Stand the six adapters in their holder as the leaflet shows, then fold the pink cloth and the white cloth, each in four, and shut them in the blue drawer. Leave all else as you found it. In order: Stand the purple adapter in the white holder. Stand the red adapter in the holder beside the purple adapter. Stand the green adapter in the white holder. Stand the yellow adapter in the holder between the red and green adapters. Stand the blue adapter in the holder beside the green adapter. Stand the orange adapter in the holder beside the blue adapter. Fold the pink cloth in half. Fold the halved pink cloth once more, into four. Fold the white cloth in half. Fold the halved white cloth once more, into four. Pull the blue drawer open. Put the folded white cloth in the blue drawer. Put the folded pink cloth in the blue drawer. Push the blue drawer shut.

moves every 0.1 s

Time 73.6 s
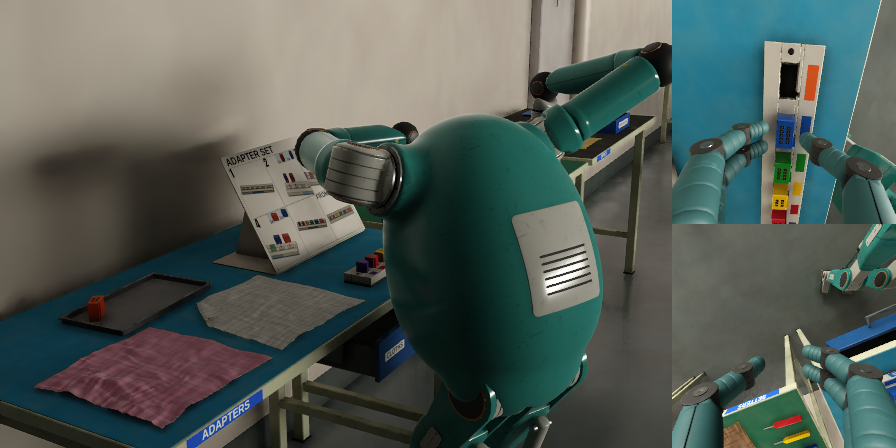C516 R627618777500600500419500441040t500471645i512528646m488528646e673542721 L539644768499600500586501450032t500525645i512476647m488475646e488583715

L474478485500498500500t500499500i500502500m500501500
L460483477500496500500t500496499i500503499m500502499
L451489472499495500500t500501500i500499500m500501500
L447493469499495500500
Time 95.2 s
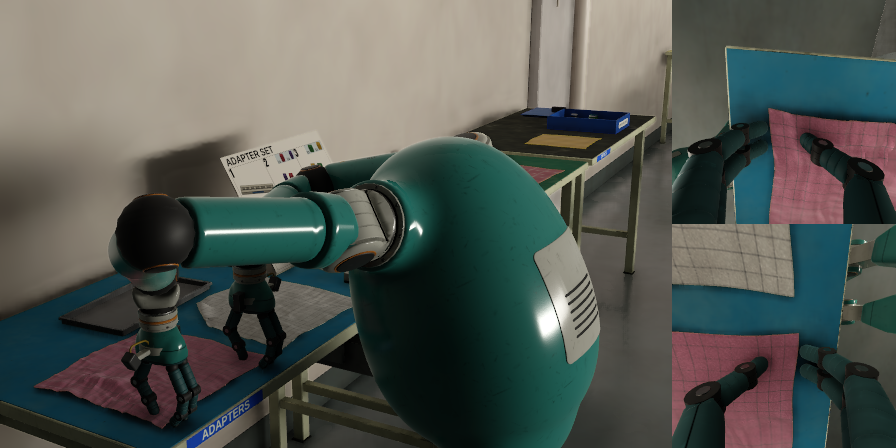C516 R459659617501600500587499450034t500474645i512525647m488525647e488598685 L429658565501600500413501550034t500526645i512474647m488475646e444566500

R499498500 L501499499
R499494500t500499501 L502494499
R499494501 L504494498
R500498501 L507497497
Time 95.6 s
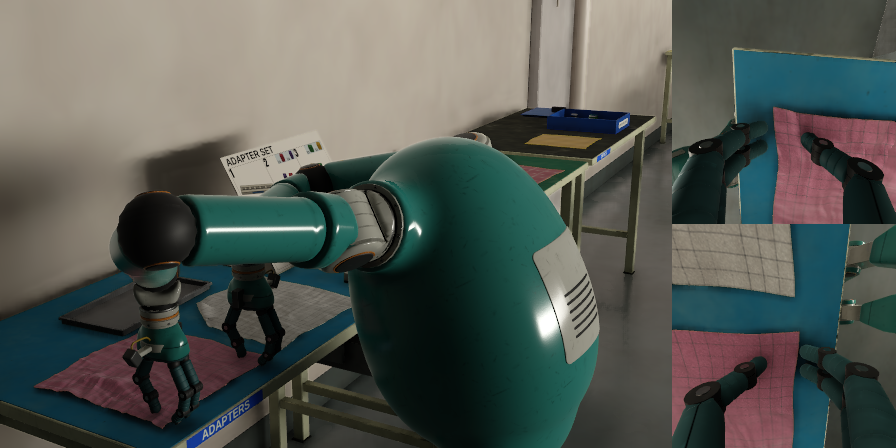C516 R458658617501600499586499450035t500473646i512525647m488525647e487597685 L431657564502600500413502550036t500527646i512475647m488474646e445565500

R500503500t500501500 L505502497
R500506500 L501506498
R500506500 L500507500
R500505500 L500506500
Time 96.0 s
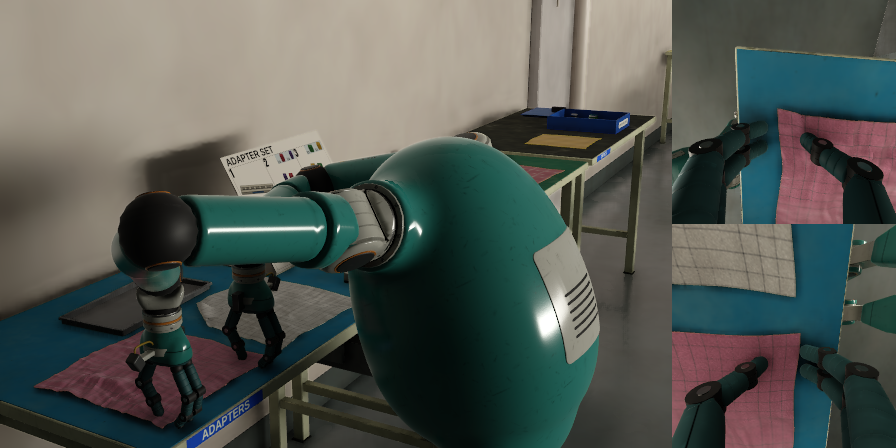C516 R458659617501600499586499450034t500474645i512525647m488525647e488598685 L431658564501600500413501550034t500526645i512474647m488474646e445565499

R500505500
Rt500499500
L501505500499500499500
hold
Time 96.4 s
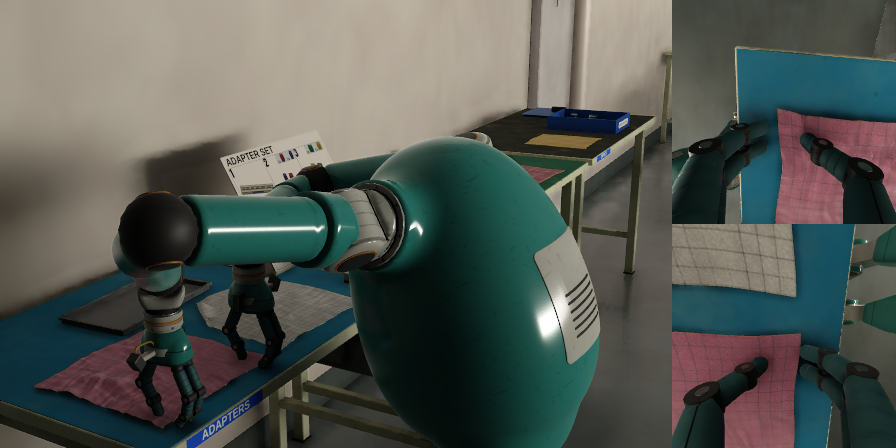C516 R458659617501600500586499450034t500474645i512525647m488525647e488598685 L431658564501600499413501550034t500526645i512475647m488474646e445565500

Rt500499501
Rt500502501i500498500m500498500 Lt500498501i500503500m500503500
R499504500t500503500i500496499m500496499 L499504500t500495499i500504499m500504499
R498504501t500510498i500491498m500491498 L498504501t500489497i500510498m500509498
R497505501t500517494i500486496m500486496 L498504501t500482494i500515496m500514496
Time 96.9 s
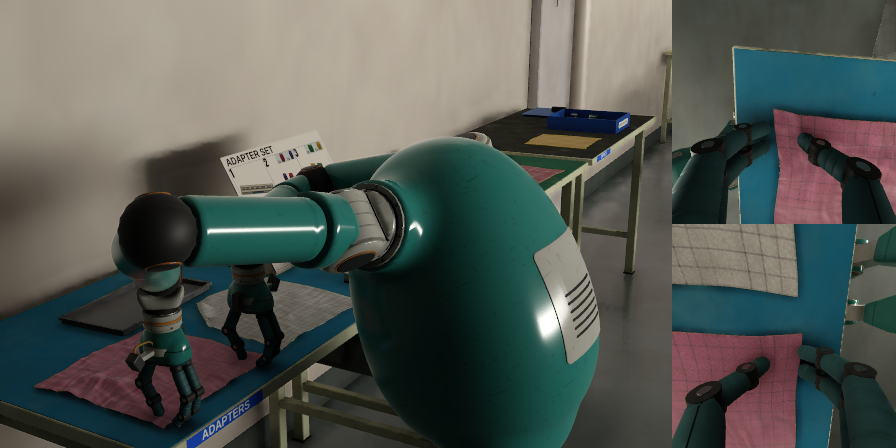C516 R458660617501600500586499450026t500477644i512521646m488521646e488598685 L431659564501600499413501550025t500521644i512479646m488479646e445566500

R497504501t500500501i500499501m500499501 L498503501t500483494i500515496m500514496
R498503501t500498503i500500502m500500502 L497502501t500485494i500514496m500513496
R497502502t500499502i500500501m500499501 L496501502t500488495i500512496m500512496
R497503502t500511496i500491497m500491497 L496501502t500491497i500509497m500509497
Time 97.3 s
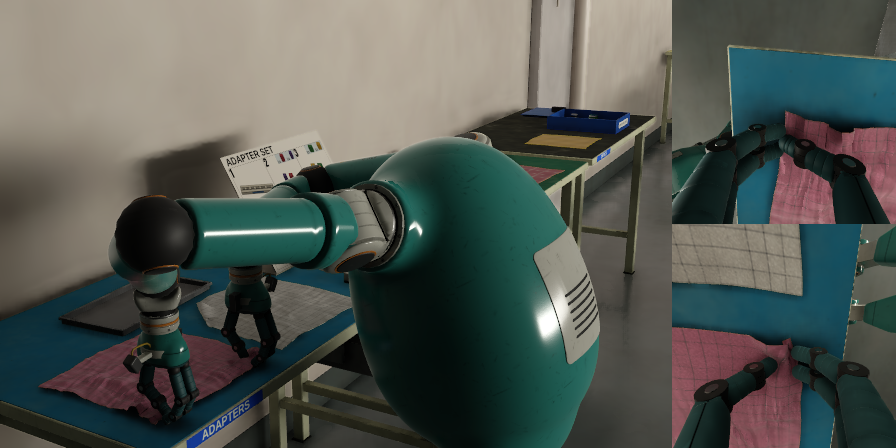C516 R457660618501600499587499450014t500485643i512516646m488516646e488598685 L430660565502600499413502550000t500503637i512495642m488494641e444567501

R496504503t500519491i500483493m500483493 L496500502t500495500i500506499m500506500
R496503502t500517492 L497500502t500513508i500491505m500491505
R497501502i500489496m500489496 L497500502t500506505i500497503m500497503
R497501501t500510496 L497502502t500507505i500496503m500495504
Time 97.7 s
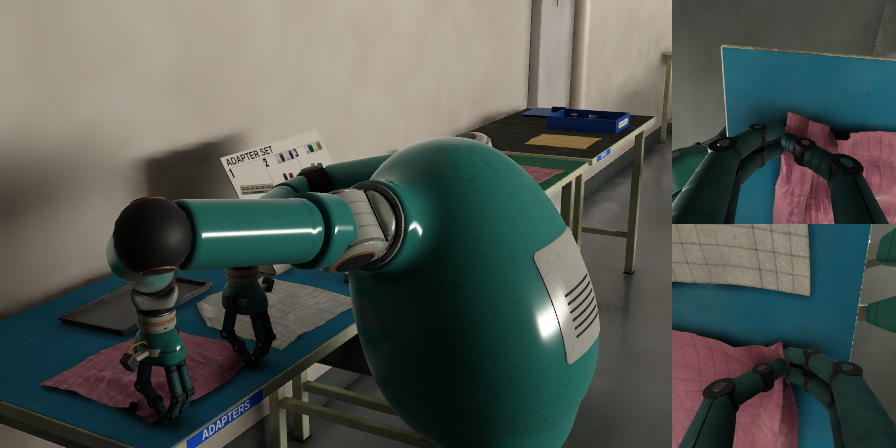C516 R455660619501600499586498450000t500495639i512507643m488506642e488598686 L429659565501600499413502550000t500507642i512492644m488492644e443567501

R497502501m500490497 L497503501t500502503i500500502m500500502
R497502501t500511495i500489496 Lt500501503i500501502m500501502
R498502501m500489496 Lt500499502i500503501m500503501
R499501501t500512494i500488495 L499504500t500498502i500504501m500504501
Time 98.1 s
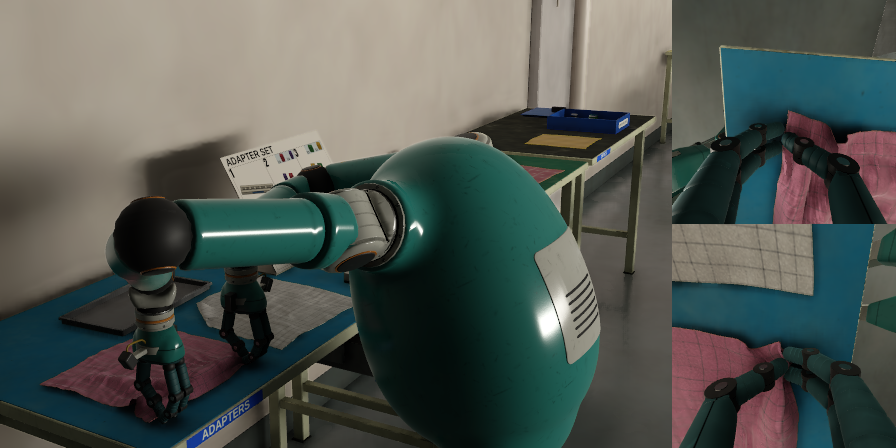C516 R455660619501600499587498450000t500496640i512507644m488506643e488598686 L428658566501600499413502550000t500506644i512492646m488491646e443567501

R499500500i500488495 L499502500t500498501i500505500m500505500
R499494500i500488495m500489495 L500497500t500497501i500505500m500505500
R499487500i500487495m500488495 L500490500t500497501i500506500m500506500
R498481500t500513494e497486500 L500482502t500494497i500506497m500505497
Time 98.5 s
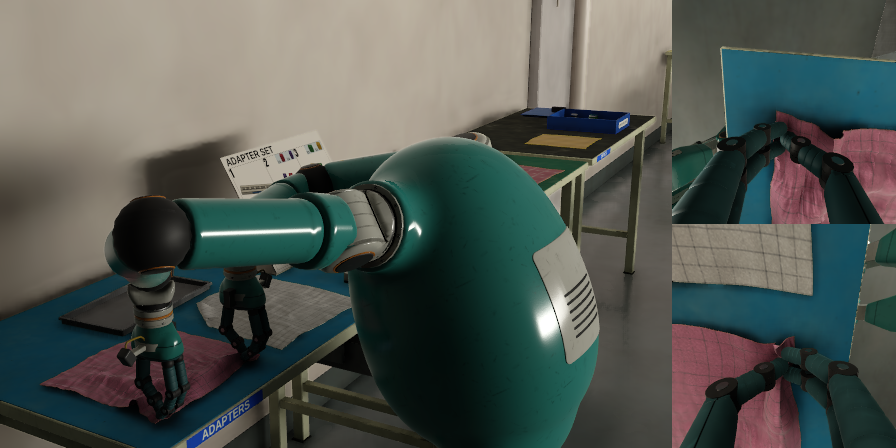C516 R454657619501600499586498450000t500496641i512505644m488505644e487597686 L428656566502600499413502550000t500505646i512495648m488495648e443566501

R497479499m500488495e497484499 L499478504t500484491i500514493m500513493
R496481499t500514493i500488494 L499480505t500475485i500520489m500520489
R495486499m500487494 L499486504t500476485i500520489m500520490
R497493499t500514492i500487494m500486494 L499493502t500504501i500498500m500499501
